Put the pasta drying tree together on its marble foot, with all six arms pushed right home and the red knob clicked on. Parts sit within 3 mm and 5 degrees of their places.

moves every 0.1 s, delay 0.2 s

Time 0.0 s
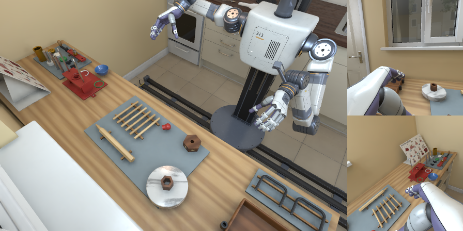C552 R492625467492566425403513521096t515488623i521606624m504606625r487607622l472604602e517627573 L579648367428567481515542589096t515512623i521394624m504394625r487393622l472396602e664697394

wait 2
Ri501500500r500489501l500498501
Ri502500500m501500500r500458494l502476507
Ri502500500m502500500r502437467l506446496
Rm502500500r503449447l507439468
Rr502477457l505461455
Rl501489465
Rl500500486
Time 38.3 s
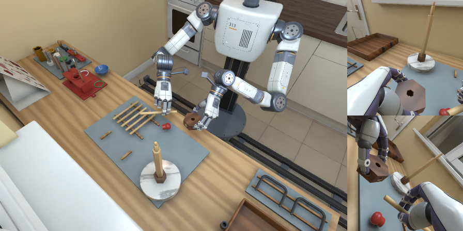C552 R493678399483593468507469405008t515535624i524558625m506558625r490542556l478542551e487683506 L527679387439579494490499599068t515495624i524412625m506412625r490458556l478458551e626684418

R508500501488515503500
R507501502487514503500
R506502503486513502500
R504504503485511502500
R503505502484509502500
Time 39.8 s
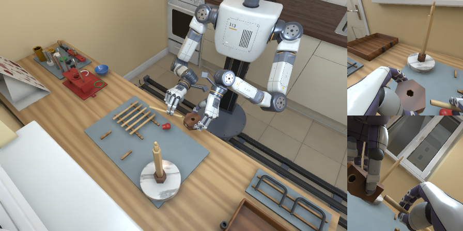C552 R500681399460564435474423441008t515535624i523558626m507558626r490542556l478542551e512707518 L527679387439579494490499599068t515495624i524412625m506412625r490458556l478458551e626684418

R510501495501501501500
R509501496
R508501497
R508500496500501500500
R509499496
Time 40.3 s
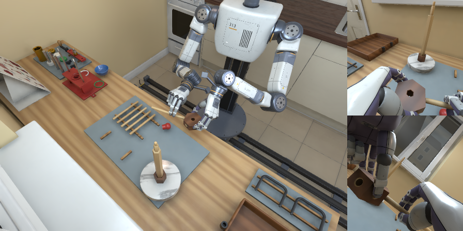C552 R503682397458564436474423441008t515535624i523558626m507558626r490542556l478542551e515708515 L527679387439579494490499599068t515495624i524412625m506412625r490458556l478458551e626684418

R510499496
R510500496e501499495
R509500496e496497495
R506500497
hold
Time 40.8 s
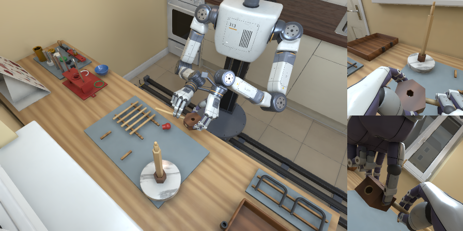C552 R508681395457564436473423442008t515535624i523558626m507558626r490542556l478542551e518708513 L527679387439579494490499599068t515495624i524412625m506412625r490458556l478458551e626684418

R500501500499499499500e496499501
R499501501499499497500e493498502
R499501501498500496500e496499502
R499501501498500496500
hold
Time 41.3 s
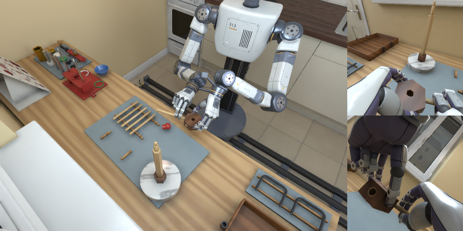C552 R509682395459564435472423442008t514535624i523558626m507558626r490542556l478542551e516707512 L527679387439579494490499599068t515495624i523412625m506412625r490458556l478458551e626684418

hold
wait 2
R500500500501500501500
R500500500500501500500
R501501500499501498500
R501501500499500497500
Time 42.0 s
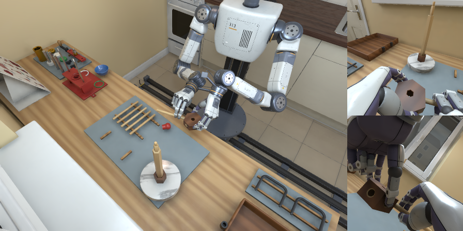C552 R509682395460564435470424443008t514535624i523558626m507558626r490542556l478542551e516707513 L527679387439579494490499599068t515495624i523412625m506412625r490458556l478458551e626684418

R501501499499500497500
hold
Rt502508498m499496498
hold
hold
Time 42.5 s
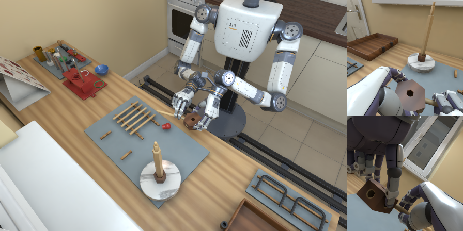C552 R509683395462565434466424444008t514535624i523558625m507559626r490542556l478542551e517708513 L527679387439579494490500599068t515495624i523412625m506412625r490458556l478458551e626684418

Rt501504499i500498499m500498499
Rt500501500i500501500m501500500
Rt500498500i500502500m501502500
Rt500496500i500504500m500504500
Rt500496500i500504500m500505500
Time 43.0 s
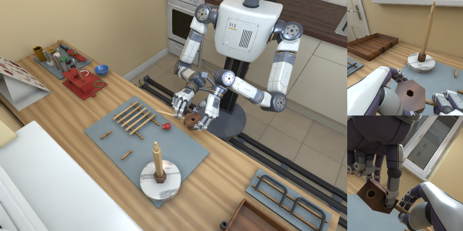C552 R509683395462565434467424444009t514535624i524558625m506559626r490542556l478542551e517708513 L527679387439579494490500599068t515495624i523412625m506412625r490458556l478458551e626684418

Ri500504500
Rt501498500r500499504l500498504
Rl500499503
R502496504t501497500i500503500m500503500r500497504l501497504
R506490511t501497500r500499505l501498503
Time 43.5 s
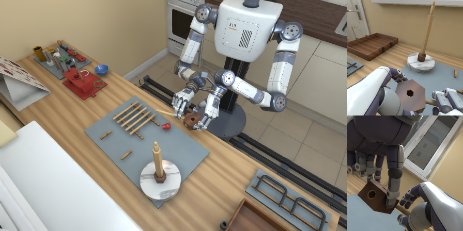C552 R509683395462565434467424444019t514530624i523564625m507564626r490542557l478541552e517708513 L527679387439579494490499599068t515495624i523412625m506412625r490458556l478458551e626684418

R507486515502498501500l501499503
R504486514504495502500r500501503
R497488510508492503500r500500502l500500501
R489491506511490504500r500500502l500500501
R483493503513488504500t500502500i500499500m500498499r500500501l500501501
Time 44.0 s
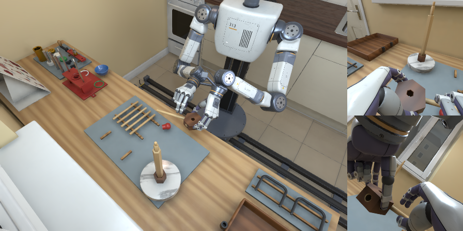C552 R512677400464567435471426440025t515527624i523567625m507567626r490540564l479539558e511706514 L527679387439579494490499599068t515495624i523412625m506412625r490458556l478458551e626684418

R480495501514487504500t500507498i500497499m500496498r500501499l500501500
R478496500514486504500t500501500i500499500m500498500r500500501l500500501
R476497498513486503500t500504499i500497499m500497499r500500499l500500499
R475498497513486502500t500504499r500500497l501500497
R474499497513486502500t500497501i500501501m500501501r500500501l501500501
